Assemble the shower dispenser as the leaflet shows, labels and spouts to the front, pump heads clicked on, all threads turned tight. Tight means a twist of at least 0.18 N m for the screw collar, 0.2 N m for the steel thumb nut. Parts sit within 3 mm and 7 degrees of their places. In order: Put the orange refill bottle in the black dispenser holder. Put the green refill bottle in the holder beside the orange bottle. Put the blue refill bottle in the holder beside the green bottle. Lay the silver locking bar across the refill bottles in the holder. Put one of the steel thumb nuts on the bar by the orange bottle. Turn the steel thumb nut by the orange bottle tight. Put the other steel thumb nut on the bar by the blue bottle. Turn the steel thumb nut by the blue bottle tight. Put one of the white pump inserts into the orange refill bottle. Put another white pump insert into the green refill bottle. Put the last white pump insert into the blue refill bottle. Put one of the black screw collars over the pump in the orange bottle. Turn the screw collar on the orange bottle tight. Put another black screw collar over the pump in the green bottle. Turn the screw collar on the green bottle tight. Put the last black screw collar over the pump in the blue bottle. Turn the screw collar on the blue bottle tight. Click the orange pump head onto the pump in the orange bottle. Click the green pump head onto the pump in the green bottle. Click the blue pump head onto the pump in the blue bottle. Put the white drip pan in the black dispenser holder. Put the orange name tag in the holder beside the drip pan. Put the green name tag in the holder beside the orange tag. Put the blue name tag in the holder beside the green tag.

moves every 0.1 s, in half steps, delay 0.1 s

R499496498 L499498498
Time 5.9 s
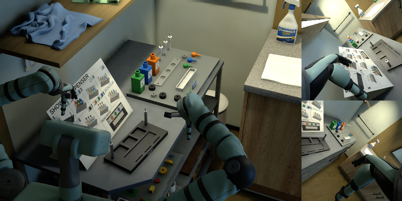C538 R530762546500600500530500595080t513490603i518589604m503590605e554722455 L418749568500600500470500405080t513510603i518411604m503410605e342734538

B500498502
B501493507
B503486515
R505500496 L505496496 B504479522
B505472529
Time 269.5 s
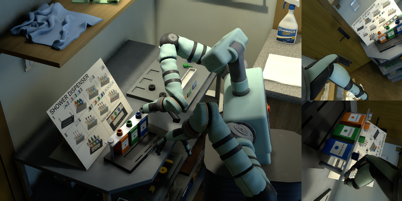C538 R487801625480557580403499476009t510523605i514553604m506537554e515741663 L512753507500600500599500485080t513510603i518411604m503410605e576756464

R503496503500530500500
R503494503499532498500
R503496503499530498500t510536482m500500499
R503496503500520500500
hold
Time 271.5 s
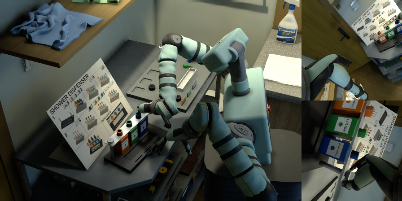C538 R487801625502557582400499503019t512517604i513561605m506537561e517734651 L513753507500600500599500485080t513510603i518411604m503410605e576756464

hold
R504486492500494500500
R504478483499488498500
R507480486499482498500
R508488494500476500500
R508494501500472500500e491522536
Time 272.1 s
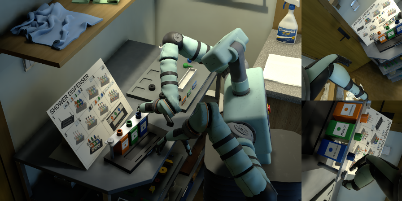C538 R487798622494558581400500492019t513518604i513561605m506537562e518733653 L513753507500600500599500485080t513510603i518411604m503410605e576756464

R511496504500470500500
R511498504500468500500
R511498504500466500500
R509498505500468500500
R509498505500468500500e495546553
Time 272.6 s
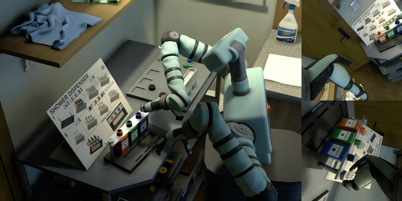C538 R489798622469558576407500462019t513518604i513561605m506537562e516741666 L513753507500600500599500485080t513510603i518411604m503410605e576756464

R508498506501472502500e495550551
R505498506501476502500e499542543
R505496503500482500500e501532533
R507498502500488500500
hold
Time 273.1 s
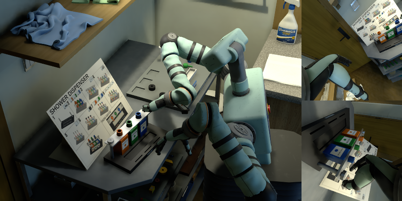C538 R489798623453558567418500442019t513518604i513561605m506537562e516750677 L513752507500600500599500485080t513510603i518411604m503410605e576756464

hold
hold
R498504507
R496510511
R495514512
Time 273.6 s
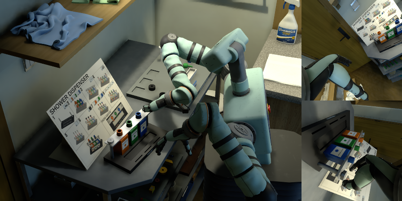C538 R489798623452557566419500441019t513518604i513561605m506537562e516751678 L513753507500600500599500485080t513510603i518411604m503410605e576756464

R496512511498498501500
R498506507
R501500502500500500500
hold
Rt500503500i500497500
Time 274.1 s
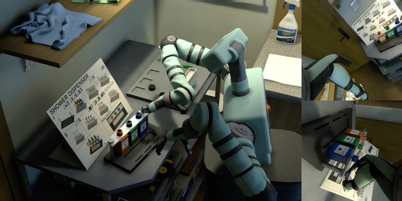C538 R488801625452557566419500441019t513518604i513561605m506537562e516755680 L513753507500600500599500485080t513510603i518411604m503410605e576756464

Rt500508500i500491500
R503498503t500505500i500494500
Rt501510498i502490498m500500499
Rt502522492i504479491m500500497
Rt504533485i506468484
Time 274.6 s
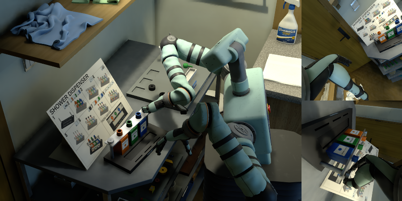C538 R488801625452557566419500441010t513524604i514555605m506537561e516755680 L513753507500600500599500485080t513510603i518411604m503410605e576756464

R503496500500502500500t504533484i505468483m500500497
R503496500500512500500i505468483m500500497
R500496500500522500500
R499496498500526500500m500500497
R500496500500524500500
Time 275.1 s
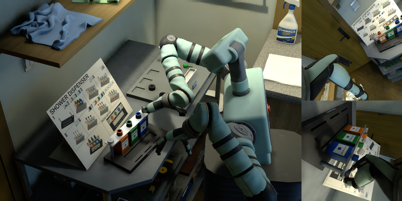C538 R487801625461557572412500453009t513524604i514554605m506537556e515749673 L513753507500600500599500485080t513510603i518411604m503410605e576756464

R503496500500516500500
Rt505533483i505469484m500500498
R504496502
hold
R504496502500502500500
R503496500500512500500
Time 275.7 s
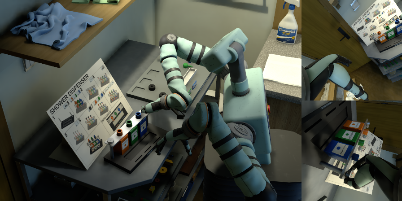C538 R487801625466557575409500459009t512524604i514554605m506537553e515746670 L513753507500600500599500485080t513510603i518411604m503410605e576756464

R501496502500522500500
R503496500500516500500
hold
Rt507534484m500501499
hold
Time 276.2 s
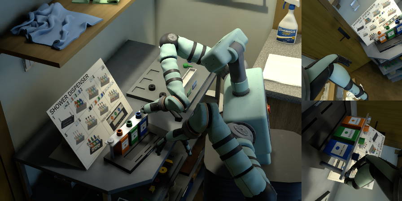C538 R487801625474558577405500468009t511524604i514554604m506537553e515742665 L513753507500600500599500485080t513510603i518411604m503410605e576756464

R504496502500504500500
R503496503500514500500
R501496502500522500500t508534483i505470485
R501496502500516500500
R504496502
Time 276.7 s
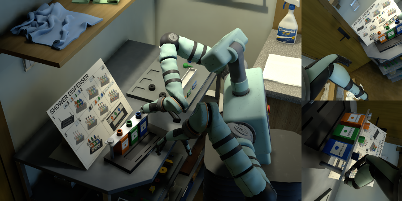C538 R487801625481557580403499477010t511523604i514554604m506538553e516739661 L513753507500600500599500485080t513510603i518411604m503410605e576756464

Re497506500
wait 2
Rt507527490i503477491
Rt503510498i501492498
Rt500499500i500501500
Ri500501500
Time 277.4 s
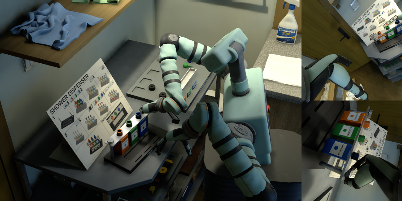C538 R487801625481558580403499478011t511523605i514555605m506538553e515740661 L513753507500600500599500485080t513510603i518411604m503410605e576756464

Rt500499500i500501500
Rt500498500i500501500
Rt501493499i500504500m500500501
Ri499507500m500499505
Rt502497500i499508500
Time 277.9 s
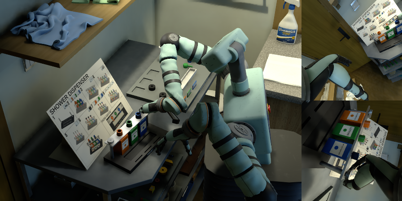C538 R487801625482558580402499479020t511517604i514561605m506538554e515740660 L513753507500600500599500485080t513510603i518411604m503410605e576756464

Ri498507500m500500505
Ri499502500m500500505
Ri500499500
Ri500497500m500499503
Ri500497500
